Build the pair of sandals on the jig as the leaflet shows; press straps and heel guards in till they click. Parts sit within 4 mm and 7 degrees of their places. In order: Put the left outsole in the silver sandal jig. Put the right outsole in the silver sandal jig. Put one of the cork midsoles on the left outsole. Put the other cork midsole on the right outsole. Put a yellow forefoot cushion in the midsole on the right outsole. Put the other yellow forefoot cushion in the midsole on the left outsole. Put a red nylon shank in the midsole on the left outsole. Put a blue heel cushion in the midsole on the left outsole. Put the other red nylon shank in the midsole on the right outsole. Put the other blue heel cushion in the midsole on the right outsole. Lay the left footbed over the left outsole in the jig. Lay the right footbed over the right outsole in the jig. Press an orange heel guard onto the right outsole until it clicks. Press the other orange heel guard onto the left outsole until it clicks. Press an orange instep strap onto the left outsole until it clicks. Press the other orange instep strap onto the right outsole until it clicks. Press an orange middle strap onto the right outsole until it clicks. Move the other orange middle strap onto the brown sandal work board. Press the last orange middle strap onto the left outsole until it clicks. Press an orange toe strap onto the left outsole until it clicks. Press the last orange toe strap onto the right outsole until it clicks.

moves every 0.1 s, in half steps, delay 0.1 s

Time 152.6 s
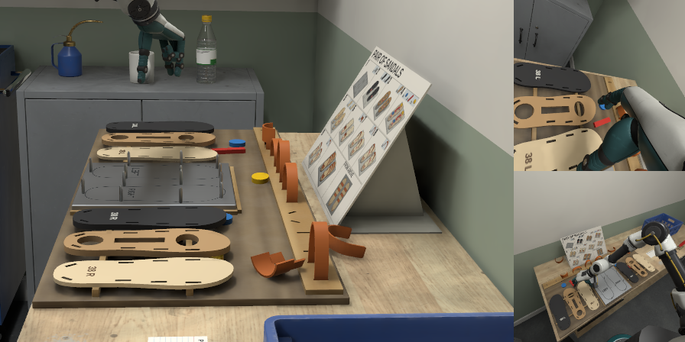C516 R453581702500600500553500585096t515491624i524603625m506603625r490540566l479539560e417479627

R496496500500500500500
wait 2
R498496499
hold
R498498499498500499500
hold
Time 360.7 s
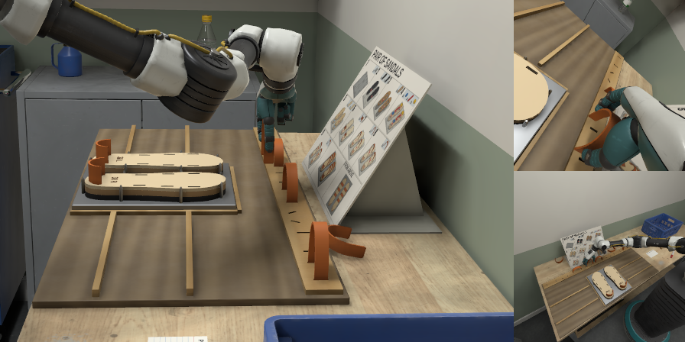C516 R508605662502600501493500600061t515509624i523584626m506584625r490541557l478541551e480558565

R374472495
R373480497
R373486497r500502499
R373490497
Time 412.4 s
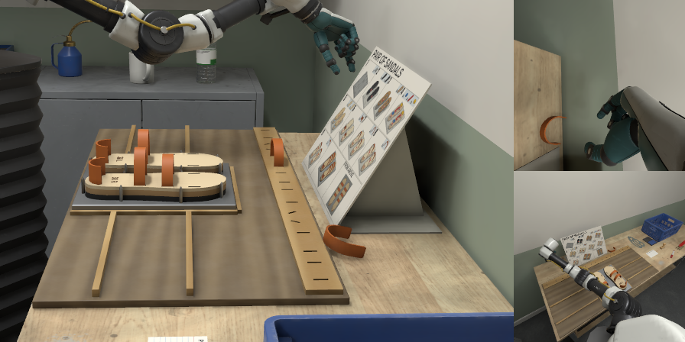C516 R556579727538585463568502573024t515520624i515574626m506543574r490540566l479539559e451561699

R543478434497516492500t500507500i500494500
R530482452498510495500t500503500i500496500
R513488473t500500499i500497499
R503492490499502497500t500508498i501490497m500500499r500501499l500500499
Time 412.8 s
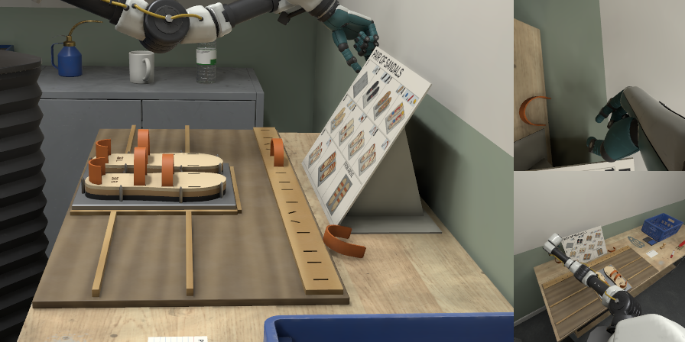C516 R564576715537583458574500567013t515527625i515567626m506543574r490540566l479539559e455555698

Rt500500499i500498500m500501500r500501500l500499500
Rt501507499i501492499m500500499r500500499l500500499
Rt500500501i499502501m500500501r500500501l500500501
Rt501510498i501491497m500500499r500500499l500500499
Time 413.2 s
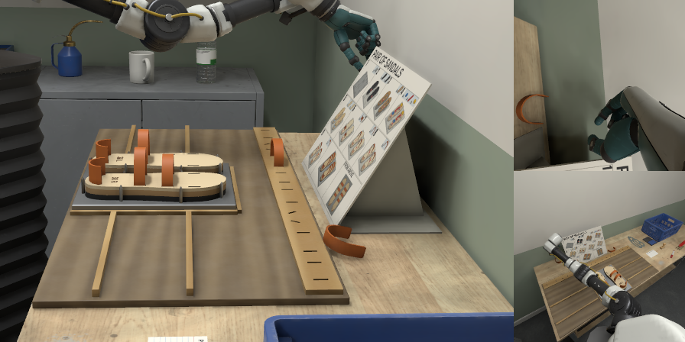C516 R564576715538582458575500566006t515531623i516560625m506543573r490540565l479539559e455554698

Rt499499501i499503501m500500501r500500501l500500501
hold
Rt499495502
hold
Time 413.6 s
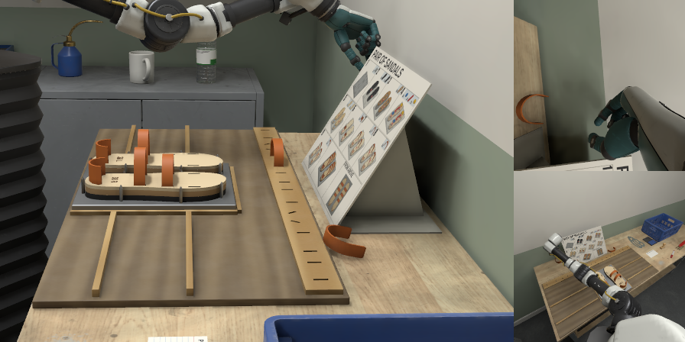C516 R564576715538582458575500566006t515532624i515562625m506543574r490540566l478539559e455554698

Ri500501500
R496496498
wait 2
R494498499
R494508499e502508501
R496522498e502522501
R496538498e503538504
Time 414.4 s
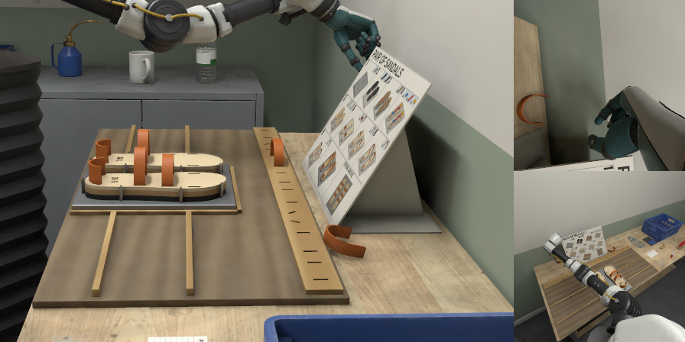C516 R564577715538582458575500566008t515530625i515563625m506543575r490540566l478539560e455555698

R496550500e504548502
R496552500e502550501
R496544498e502546501
R496538498e504544500
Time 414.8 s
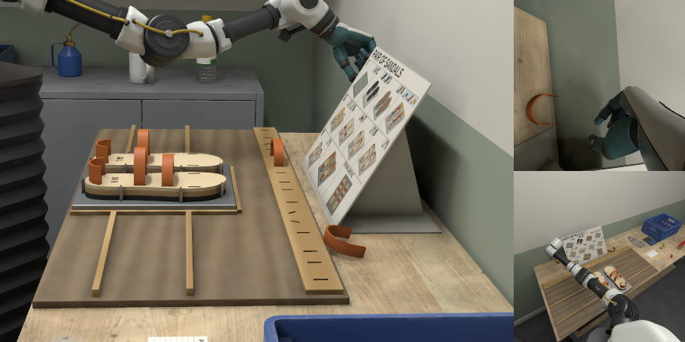C516 R564587715537582457575500566008t515530625i515563625m506543575r490540566l478539560e455563698

R496538500e504544500
R496538500e504544502
R496540500e504544500
R496538498e504544500
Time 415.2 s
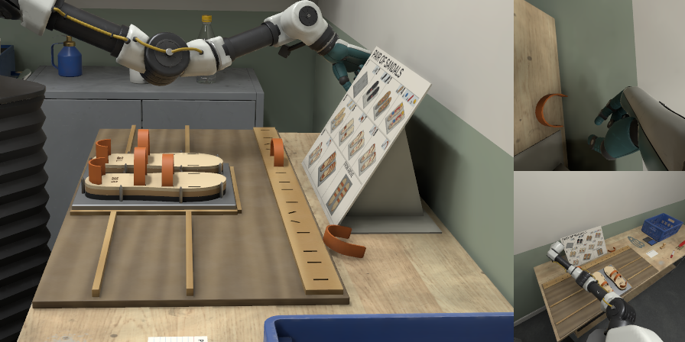C516 R565595715538582457575500566008t515530625i515563625m506543575r490540566l478539560e455573697

R496538498e504546500
R496538498e504548500
R494542499e505550498
R494540499e505548498
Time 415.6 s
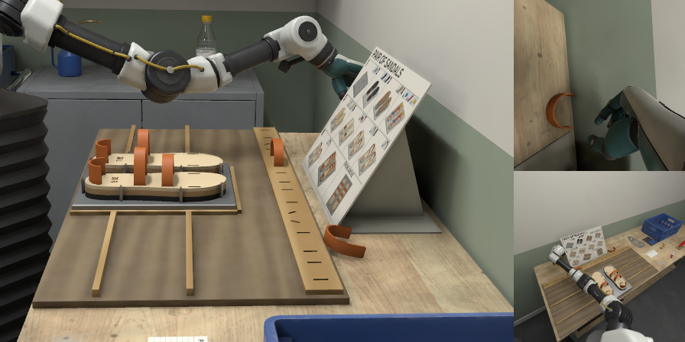C516 R565604715538582457575500566008t515530625i515563625m506543575r490540566l478539560e456582696

R496534500500500500500e505544498
R496530498e507544499
R496524498e510544498
Re507528499
